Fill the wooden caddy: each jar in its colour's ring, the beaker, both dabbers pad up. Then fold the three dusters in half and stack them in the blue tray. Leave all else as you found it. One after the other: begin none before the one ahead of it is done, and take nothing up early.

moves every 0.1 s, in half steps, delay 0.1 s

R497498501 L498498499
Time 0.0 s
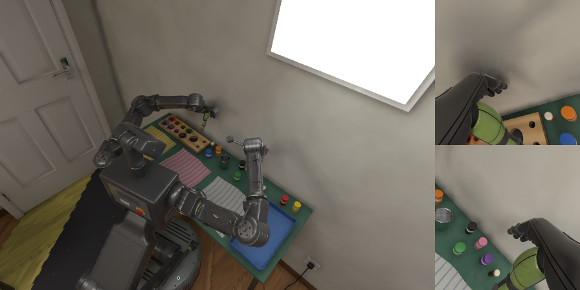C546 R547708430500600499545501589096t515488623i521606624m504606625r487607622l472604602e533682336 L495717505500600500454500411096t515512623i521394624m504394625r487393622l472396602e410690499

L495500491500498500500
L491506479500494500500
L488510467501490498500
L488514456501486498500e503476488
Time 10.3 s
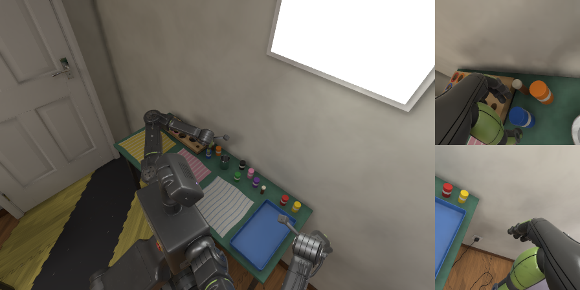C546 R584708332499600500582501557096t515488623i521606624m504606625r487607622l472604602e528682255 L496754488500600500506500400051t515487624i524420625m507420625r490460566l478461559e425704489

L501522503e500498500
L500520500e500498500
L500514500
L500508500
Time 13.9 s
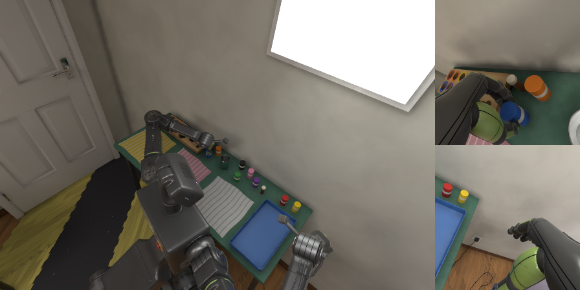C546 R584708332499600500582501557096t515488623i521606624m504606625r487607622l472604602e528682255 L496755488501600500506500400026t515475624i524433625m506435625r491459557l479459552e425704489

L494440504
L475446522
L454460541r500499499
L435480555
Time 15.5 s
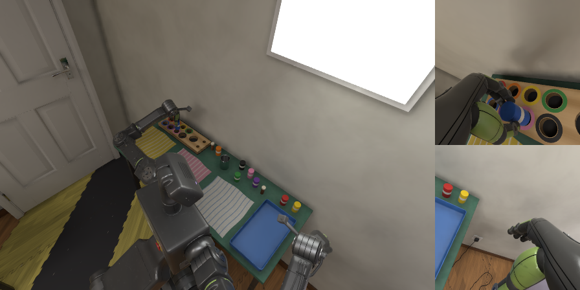C546 R584708332500600500582501557096t515488623i521606624m504606625r487607622l472604602e528682255 L440744538500600500507500400026t515475624i524433625m506435625r490458556l478458551e387727470

L430498564e492506492
L437498558e497504497
L446498551e500500500
L456500542e503498503
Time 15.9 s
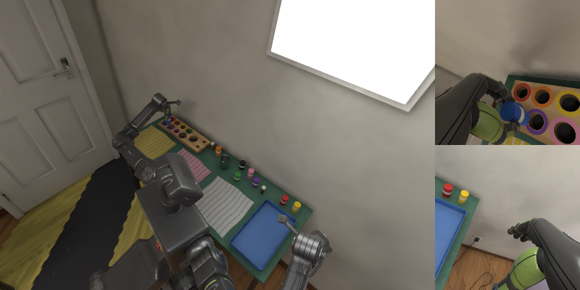C546 R584708332500600500582501557096t515488623i521606624m504606625r487607622l472604602e528682255 L426744550500600500507500400026t515475624i524433625m506435625r490458556l478458551e386727470

L466506534
L481510520
L492514508
L500510500
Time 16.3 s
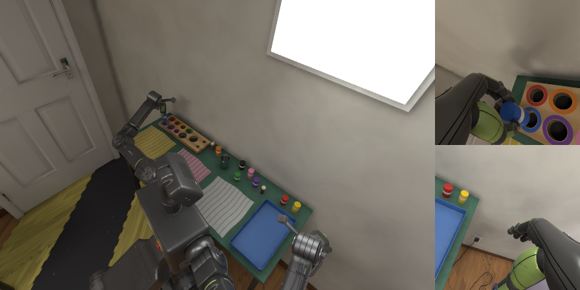C546 R584708332500600500582501557096t515488623i521606624m504606625r487607622l472604602e528682255 L421747554500600500507500400026t515475624i524433625m506435625r490458556l478458551e386728470

hold
hold
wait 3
L504496500
hold
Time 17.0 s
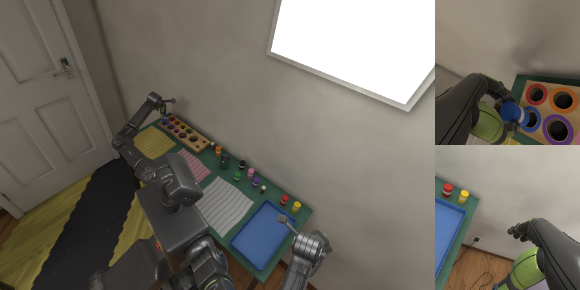C546 R584708332500600500582501557096t515488623i521606624m504606625r487607622l472604602e528682255 L421747553500600500507500400026t515475624i524433625m506435625r490458556l478458551e386728469

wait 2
L504500500i498509498r500499499
L504504500
L505508498503500499500
L505510498504500500500
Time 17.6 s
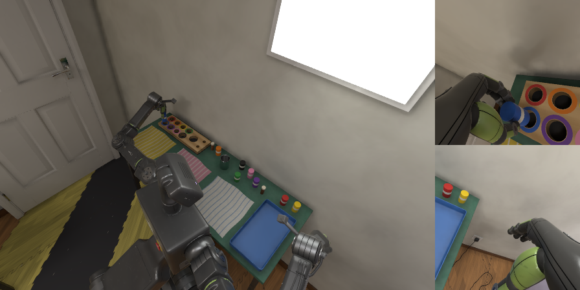C546 R584708332500600500582501557096t515488623i521606624m504606625r487607622l472604602e528682255 L422747553500600501507501400026t515475624i524433625m506435625r490457556l478458551e385728469

L503510497
L503510497502500501500
L504510500503500499500
L504508500
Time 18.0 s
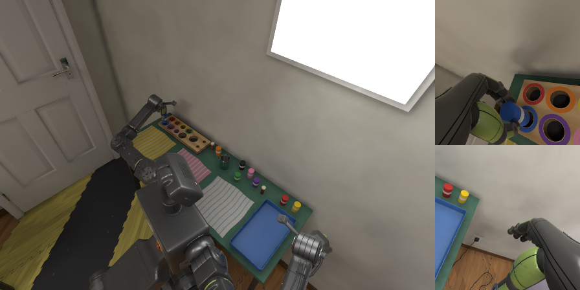C546 R584708332500600500582501557096t515488623i521606624m504606625r487607622l472604602e528682255 L422750553500600503507503400026t515475624i524434626m506435625r490457556l478458551e384729468

L503508499
L503510499
L503510499
L502510501
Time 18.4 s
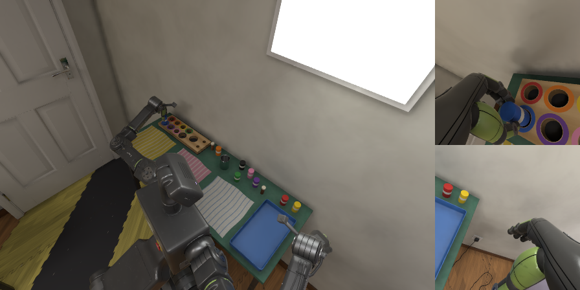C546 R584708332500600500582501557096t515488623i521606624m504606625r487607622l472604602e528682255 L423753553500600503507503400026t515475624i524434626m506435625r490457556l478458551e383730467

L502508501
L503508499
L503508499
L502510501
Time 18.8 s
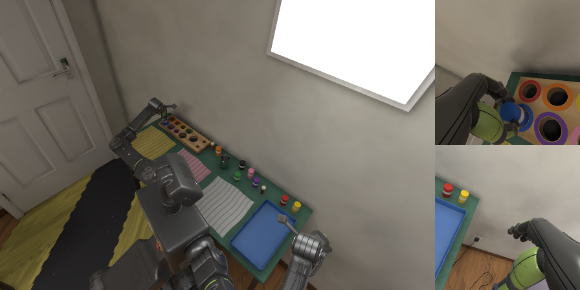C546 R584708332500600500582501557096t515488623i521606624m504606625r487607622l472604602e528682255 L423755553501600503507503400026t515475624i524434626m506435625r490457556l478458551e383730466

L504510502
L503510499
L503508499e501510498
L502508501
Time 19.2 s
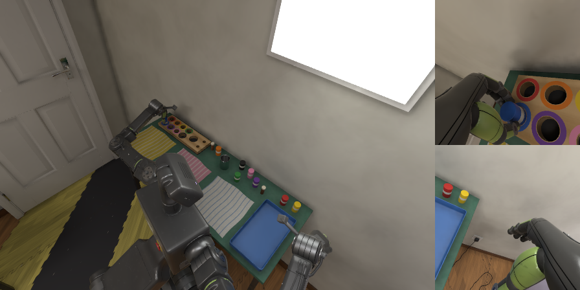C546 R584708332500600500582501557096t515488623i521606624m504606625r487607622l472604602e528682255 L423757553501600503507503400025t515475624i524434625m506435625r490457556l478458551e383731466

L502508501
L502498501
hold
hold
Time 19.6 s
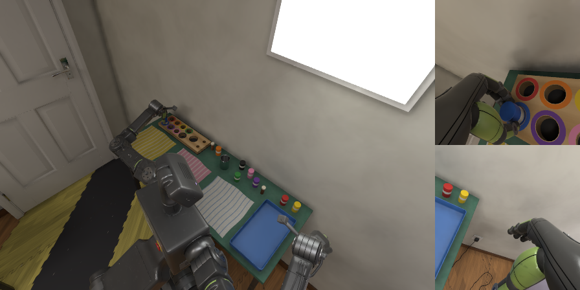C546 R584708332500600500582501557096t515488623i521606624m504606625r487607622l472604602e528682255 L423757553501600503507503400025t515475624i524434625m506435625r490457556l478458551e383731466

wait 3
Lt501489497i499506498m500504499
Lt500496500i500502500m500501500
Lt500501500i500499500m500499500
Lt500503500i500497500m500497500
L503500499t500505500i500495500m500495500
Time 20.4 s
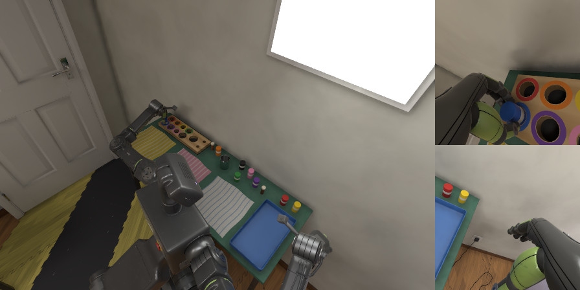C546 R584708332500600500582501557096t515488623i521606624m504606625r487607622l472604602e528682255 L423757553501600503507503400029t515477625i524432626m506434625r490457556l478458551e383731466

Lt500510500i500489500m500488500r500502504l500501502
Lt500507500i500491500m500490500r500501504l501502506
Lt500503500i500495500r500502507l500501504
hold
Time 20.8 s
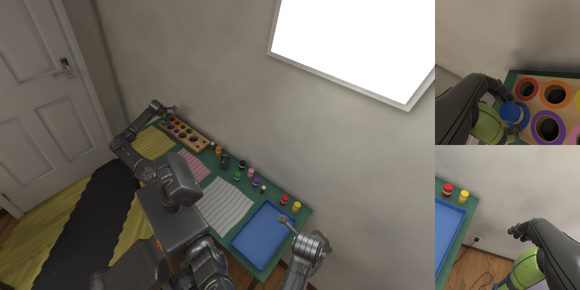C546 R584708332500600500582501557096t515488623i521606624m504606625r487607622l472604602e528682255 L423757553501600503507503400047t515485625i524422626m506423625r490459559l479460555e383731466

Lr500500504l500500502
Lr500500502
Lr500500502
Lr500500502l500500502
hold
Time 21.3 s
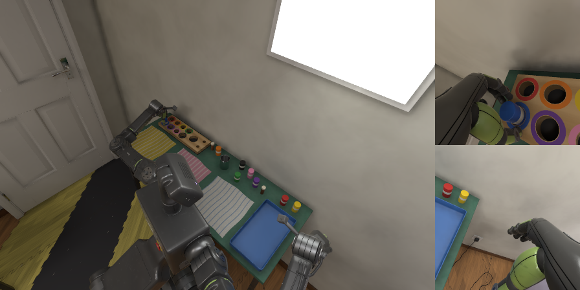C546 R584708332500600500582501557096t515488623i521606624m504606625r487607622l472604602e528682255 L423757553501600503507503400047t515484625i524422626m507422625r490459566l478460559e383731466

Lr500500501
L503496499l501501501
L503484499
L502472501
L502460501
L505452498
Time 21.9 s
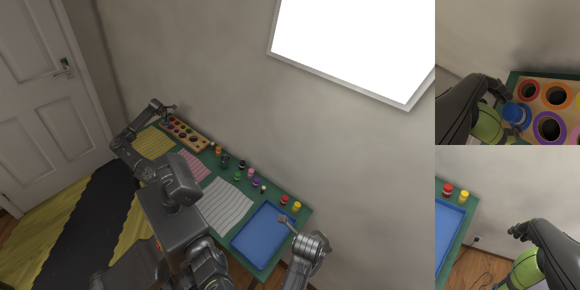C546 R584708332500600500582501557096t515488623i521606624m504606625r487607622l472604602e528682255 L423753553501600503507503400047t515484625i524422626m507422625r490460566l479461560e384730467

L518454488
L535460478501502503500
L555474467e508498508
L569490455500502500500
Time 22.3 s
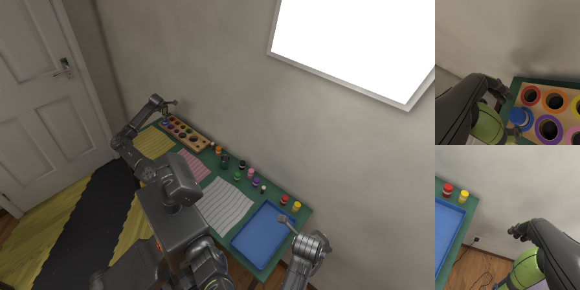C546 R584708332500600500582501557096t515488623i521606624m504606625r487607622l472604602e528682255 L429744548500600504506504400047t515484625i524422626m507422625r490460566l479461560e385728469

L578498448498504499500
L583500446
L586498445497502501500
L584498444497504501500
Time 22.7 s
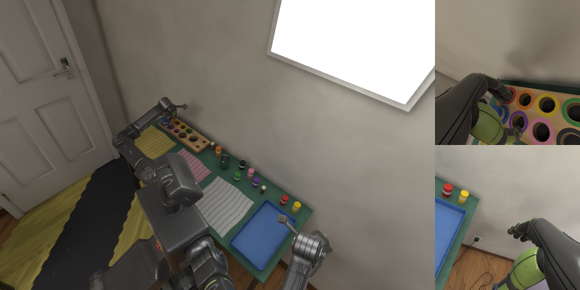C546 R584708332500600500582501557096t515488623i521606624m504606625r487607622l472604602e528682255 L447744537500600503504503400047t515484625i524422626m507422625r490460566l479461560e388725472

L586498445
L586500445498504499500
L586500445
L584498444498502499500
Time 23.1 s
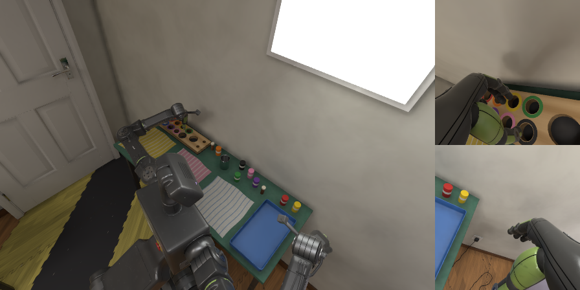C546 R584708332500600500582501557096t515488623i521606624m504606625r487607622l472604602e528682255 L463744526500600503501503400047t515484625i524422626m507422625r490460566l479461560e395719478

L584498444498504499500
L584498444e556458526
L584498444497504501500e566452528
L585496447
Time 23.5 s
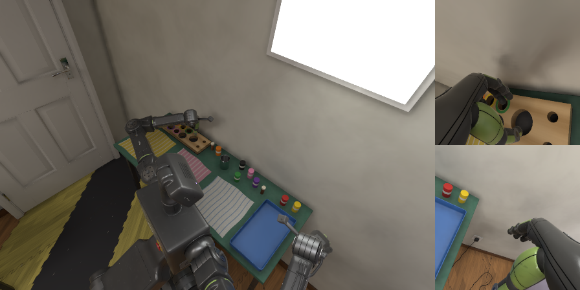C546 R584708332500600500582501557096t515488623i521606624m504606625r487607622l472604602e528682255 L481744514500600502499502400047t515484625i524422626m507422625r490460566l479461560e408709484

L585502447497504501500
L583498446498504499500
L578498448
L570502453498502499500
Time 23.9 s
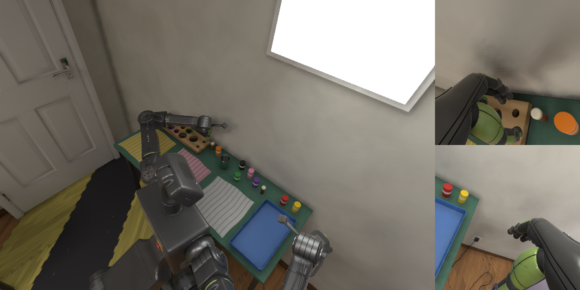C546 R584708332500600500582501557096t515488623i521606624m504606625r487607622l472604602e528682255 L500744502499600501497501400047t515484625i524422626m507422625r490460566l479461560e425701488

L557516463
L541532474
L521544487500502500500e525502502
L506546496
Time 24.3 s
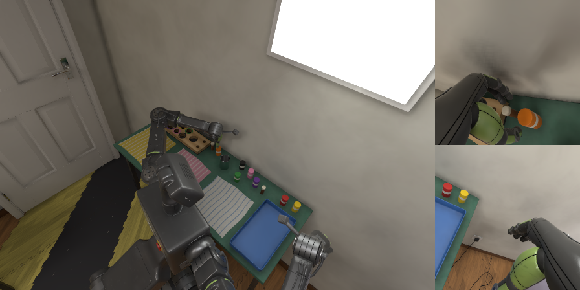C546 R585708332499600500582501557096t515488623i521606624m504606625r487607622l472604602e528682255 L511749494499600501496501400047t515484625i524422626m507422625r490460566l479461560e436700489

L500540500
L497532501
L499522502
L500514500
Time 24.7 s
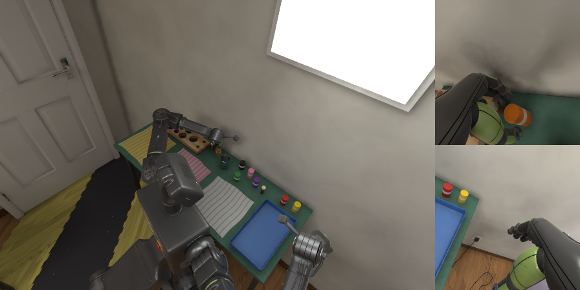C546 R584708332499600500582501557096t515488623i521606624m504606625r487607622l472604602e528682255 L511758494499600501495501400047t515484625i524422626m507422625r490460566l479461560e436702490

L500506500
hold
hold
hold
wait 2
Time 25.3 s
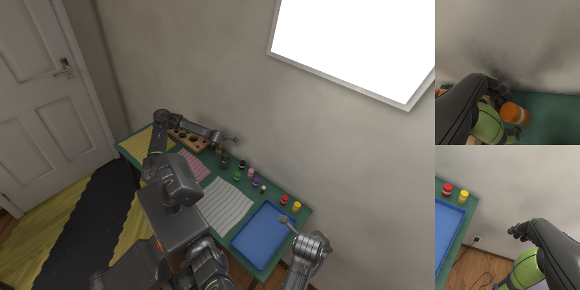C546 R584708332499600500582501557096t515488623i521606624m504606625r487607622l472604602e528682255 L511759494499600501495501400047t515484625i524422626m507422625r490460566l479461560e436703490

L497500501
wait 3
Lt500495500i500506500m500505500
hold
Lt500495500i500506500m500505500
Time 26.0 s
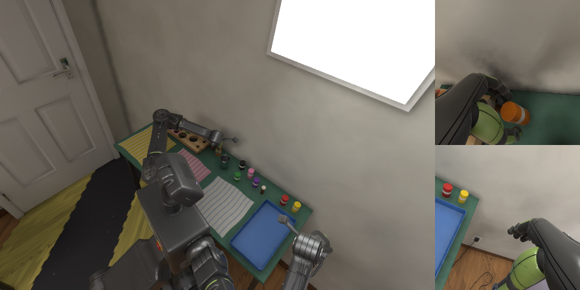C546 R584708332499600500582501557096t515488623i521606624m504606625r487607622l472604602e528682255 L510759494499600501495501400039t515481625i524427626m506426625r490460566l479461560e436703490

Lt500495500i500506500m500505500
Lt500495500i500506500m500505501
Lt500495499i500506499m500505500
Lt500498500i500502500m500505500
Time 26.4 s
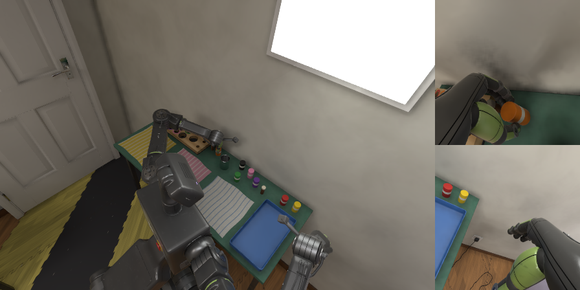C546 R584708332499600500582501557096t515488623i521606624m504606625r487607622l472604602e528682255 L510759494499600501495501400030t515477625i524432626m506431626r490460566l479461560e436703490

Lt500500499m500506500
Lm500505500
Lt500497499i500503499m500501499
Lt501491499i499505499m500501499r500500499l500500499
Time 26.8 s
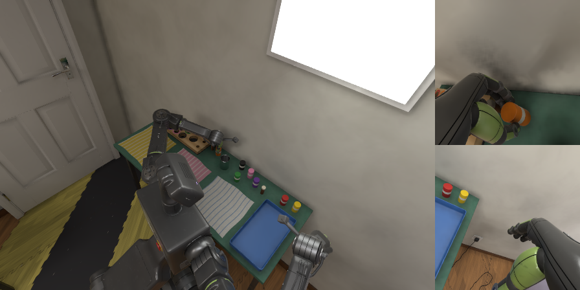C546 R584708332499600500582501557096t515488623i521606624m504606625r487607622l472604602e528682255 L510759494499600501495501400028t515478624i524433626m506436626r490460566l479461560e436703490

Lt501485497i499507498m500503498r500500497l500500497
Lt501483497i499508498m499506498l501500497
Lr500500497
Li499509498r500500497l501499497
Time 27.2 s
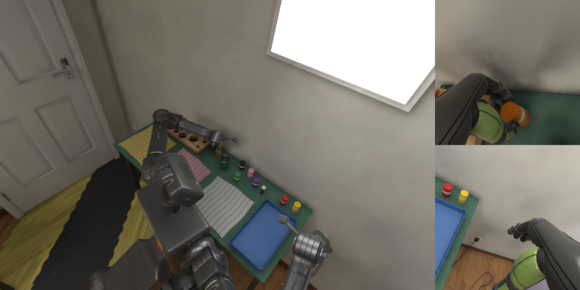C546 R584708332499600500582501557096t515488623i521606624m504606625r487607622l472604602e528682255 L510759494499600501495501400025t514475624i524433626m506435625r490460563l479461557e436703490

hold
Lt502486496r500500497l500500498
Lr500500497l500500498
hold
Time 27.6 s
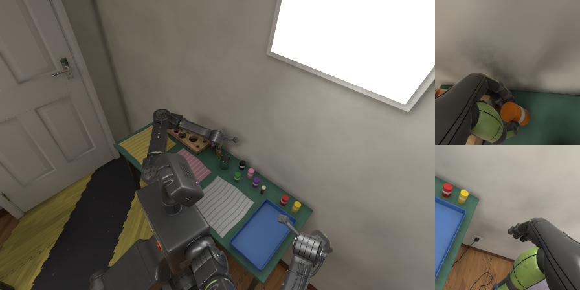C546 R584708332499600500582501557096t515488623i521606624m504606625r487607622l472604602e528682255 L511759494499600501495501400025t514475624i524433626m506435625r491460560l479460554e436703490

L500492500t502490498i498507498m500504498r500499497l500499498
L500482500
L500468500l500499499
L500456500r499499499l500499499
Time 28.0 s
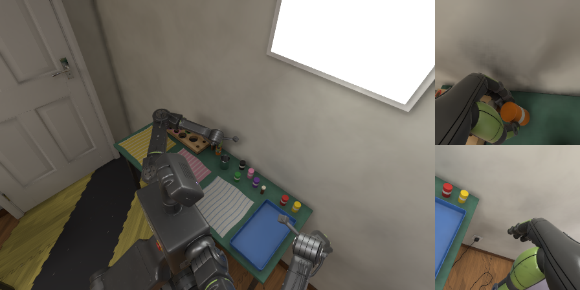C546 R584708332499600500582501557096t515488623i521606624m504606625r487607622l472604602e528682255 L511755494499600501495501400026t515476624i523434626m506436625r491459557l479459552e436702489

L500446500
L499436502
L486438513m501503499r500498499
L462452534498498499500
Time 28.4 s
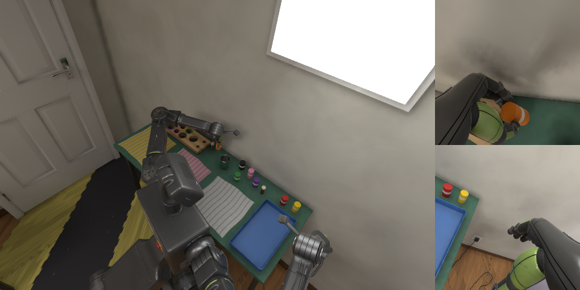C546 R585708332499600500582501557096t515488623i521606624m504606625r487607622l472604602e528682255 L510743495499600501495501400026t515476624i523434626m506436625r490458556l478459551e434698489

L441472551498496499500
L428488563500496500500
L424496568500496500500
L424500566t501488497
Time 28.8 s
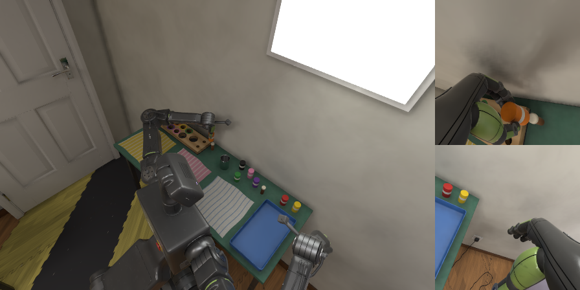C546 R584708332499600500582501557096t515488623i521606624m504606625r487607622l472604602e528682255 L495739508500600500498500400026t515476624i523434626m507436625r490457556l478459551e419703487

L424500566500496500500t501486497i499508498m499504499
L424500566t501485497m499505499
L426500568500496500500t501485496
L426498568m500506498
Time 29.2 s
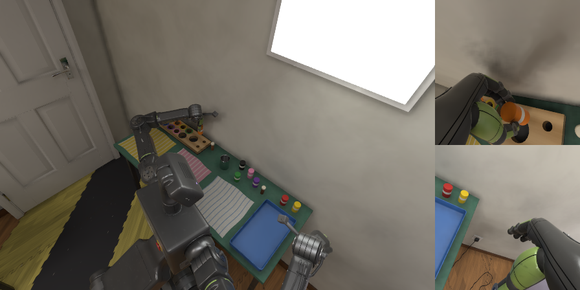C546 R584708332499600500582501557096t515488623i521606624m504606625r487607622l472604602e528682255 L478739523500600499501499400025t514475624i523433626m506436625r490457556l478459551e405711483

L424500566500496500500i499509498
L427500565
L427498565500496500500
L426498567
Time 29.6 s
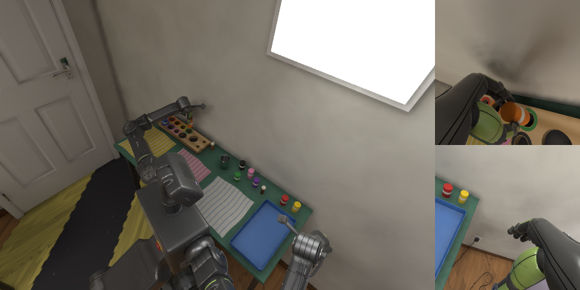C546 R584708332500600500582501557096t515488623i521606624m504606625r487607622l472604602e528682255 L462739537501600499503499400025t514475624i524433626m506436625r490457556l478459551e398716479

L430500564502496501500
L433500561502496501500
L441502551501496498500
L452510543
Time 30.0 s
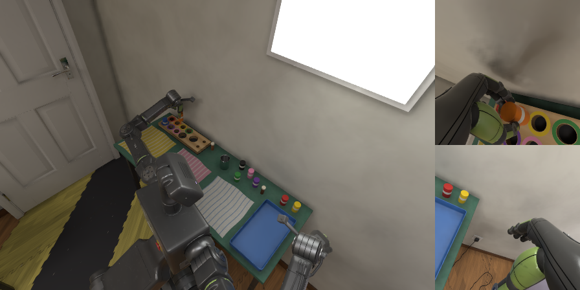C546 R584708332500600500582501557096t515488623i521606624m504606625r487607622l472604602e528682255 L447740550501600499506499400025t514475624i524434626m506436625r490457556l478459551e395718477

Re498500499 L468522530e495514496
L487532514
L498530504
L503526499
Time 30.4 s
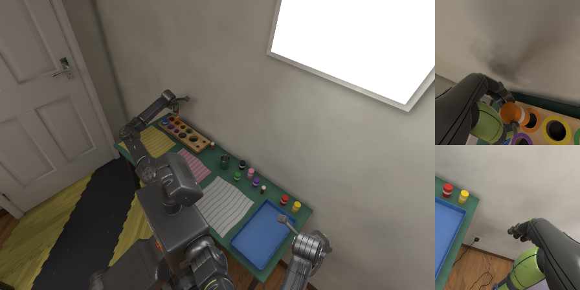C546 R584708332500600500582501557096t515488623i521606624m504606625r487607622l472604602e528682255 L442747554501600499506499400025t514475624i524434626m506436625r490457556l478459551e393721476

L503514499
hold
hold
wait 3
L504496500
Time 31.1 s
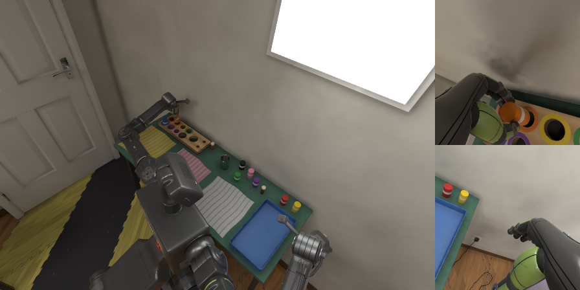C546 R584708332500600500582501557096t515488623i521606624m504606625r487607622l472604602e528682255 L442748554501600499506499400025t514475624i524434626m506436625r490457556l478459551e393721476

hold
hold
L503498499
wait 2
L503504499501500503500
L503508499
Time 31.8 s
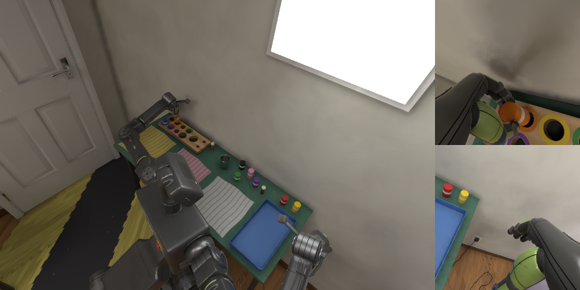C546 R584708332500600500582501557096t515488623i521606624m504606625r487607622l472604602e528682255 L442748554501600499506499400025t514475624i524434626m506436625r490457556l478459551e393721476

L501510498
L501510498502500501500
L503510499
L503510499
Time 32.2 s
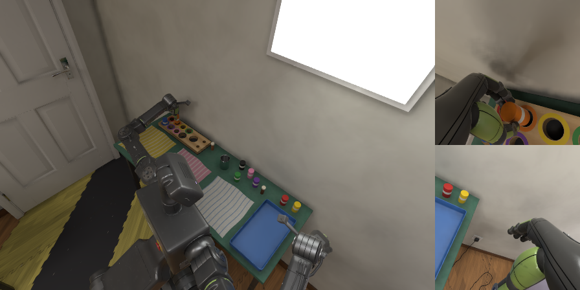C546 R584708332500600500582501557096t515488623i521606624m504606625r487607622l472604602e528682255 L442750554500600500506500400025t514475624i524434626m506436625r490457556l478459551e392721476

L502510501
L502510501
L503508499
L503508499
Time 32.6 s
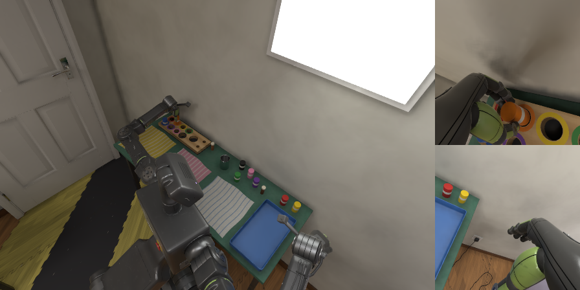C546 R584708332500600500582501557096t515488623i521606624m504606625r487607622l472604602e528682255 L442753554500600500506500400025t514475624i524434626m506436625r490457556l478459551e392722475

L502510501
L502510501
L503510499
L503508499
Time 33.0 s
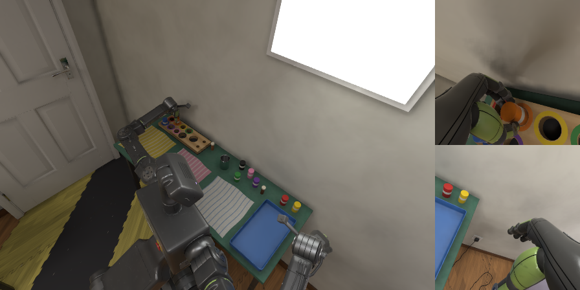C546 R584708332500600500582501557096t515488623i521606624m504606625r487607622l472604602e528682255 L442755554500600500506500400025t514475624i524434626m506436625r490457556l478459551e391722475

L501508498
L500508500
L502506501
L503506499
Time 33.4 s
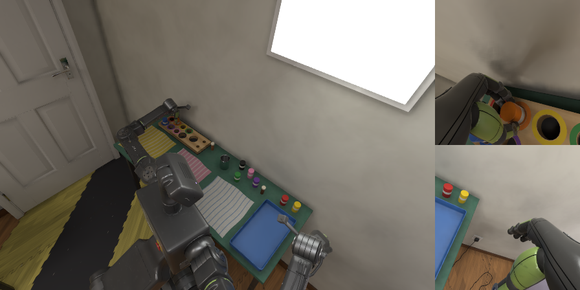C546 R584708332500600500582501557096t515488623i521606624m504606625r487607622l472604602e528682255 L442757554500600501506501400025t514475624i524434626m506436625r490457556l478459551e391722475

L502498501
hold
hold
hold
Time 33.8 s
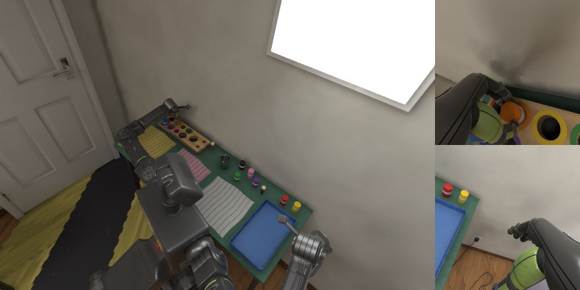C546 R584708332500600500582501557096t515488623i521606624m504606625r487607622l472604602e528682255 L442757554500600500506500400025t514475624i524434626m506436625r490457556l478459551e391722475

hold
hold
L503500499t501493499i499505499m500503499
Lt501500500i500501500m500501500
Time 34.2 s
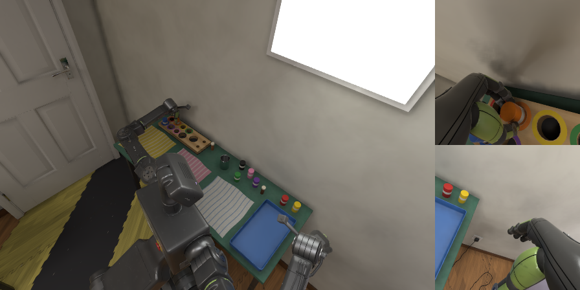C546 R584708332500600500582501557096t515488623i521606624m504606625r487607622l472604602e528682255 L442757554500600500506500400025t514475624i524434626m506436625r490457556l478459551e391722475

Lt500502500i500498500m500498500
Lt500504500i500496500m500496500
Lt500510500i500488500m500487500r500501502l500501502
Li500489499m500488500r500500504l501503503
